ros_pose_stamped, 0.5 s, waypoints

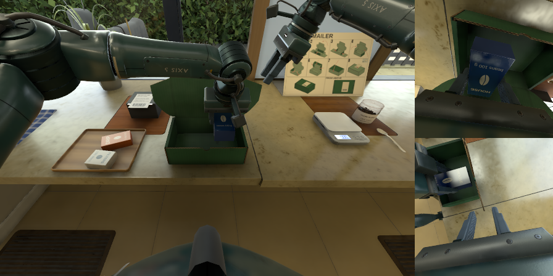R 605 -179 1146, 11 38 -92, 99 -6 10, 35. L 526 -48 1041, 40 0 -92, 0 100 1, 57. Base. Head 0 42. Camera 113 0 1337, 74 0 -67, 0 -100 0
right_pose: {position: {x: 0.6052, y: -0.1793, z: 1.1460}, orientation: {x: -0.706, y: -0.679, z: -0.177, w: 0.101}}
right_gripper: {position: 0.0350}
left_pose: {position: {x: 0.5259, y: -0.0482, z: 1.0409}, orientation: {x: 0.002, y: 0.979, z: 0.002, w: 0.203}}
left_gripper: {position: 0.0574}
base: {forward: 0.0000, left: 0.0000, turn_left: 0.000}
head: {pan: -0.001, tilt: 0.731}

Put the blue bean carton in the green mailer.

right_pose: {position: {x: 0.6053, y: -0.1795, z: 1.1454}, orientation: {x: -0.708, y: -0.677, z: -0.175, w: 0.101}}
left_pose: {position: {x: 0.5264, y: -0.0464, z: 1.0113}, orientation: {x: 0.010, y: 0.980, z: 0.000, w: 0.201}}
left_gripper: {position: 0.0547}
base: {forward: 0.0000, left: -0.0004, turn_left: 0.000}
